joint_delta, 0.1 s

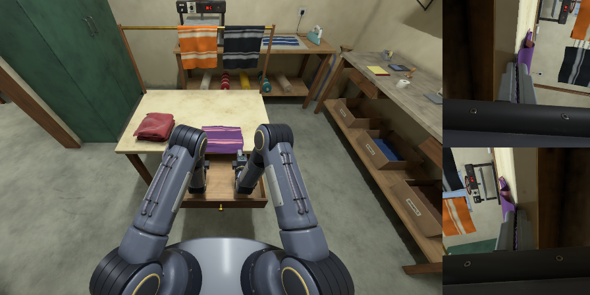R joints -14 77 -11 104 13 -79 -100, 606 -100 803, 98 0 -17, -17 0 -98, 2. L joints -24 80 -23 104 18 -76 -87, 608 104 803, 99 -1 -17, 17 0 99, 2. Torso joints 500. Base. Head 0 50. Camera 50 0 1509, 64 0 -77, 0 -100 0

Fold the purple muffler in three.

R472506470500515508529498 L470512468501517516532498 B500500500 E500500
